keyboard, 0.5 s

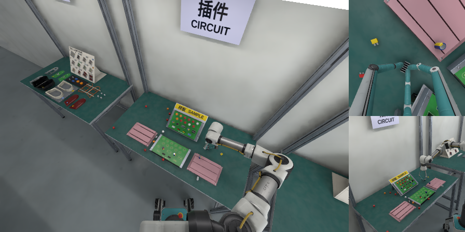R 265 1091 470, 0 100 0, -96 0 27, 8, tips 0 -17 199, 4 6 197, -4 6 198. Base. Camera 1881, 0 81 58, 100 0 0

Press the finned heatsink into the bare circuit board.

> a4 r13 s1 q2 z12 thumb 0 -1 1 index 2 0 2 middle 0 1 0
